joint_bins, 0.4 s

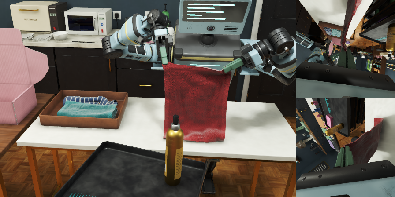R joints 146 46 -70 103 79 -84 -37, 603 -202 1120, 72 20 -66, -67 1 -74, 3. L joints 129 18 -48 62 111 -87 -38, 621 32 1111, 0 -84 -54, 100 0 0, 3. Torso joints 263. Base. Camera 1688 -160 1477, -90 -9 -43, -10 99 1

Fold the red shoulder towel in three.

125 135 130 145 138 118 139 8 114 142 129 168 125 136 147 8 128 128 128 128
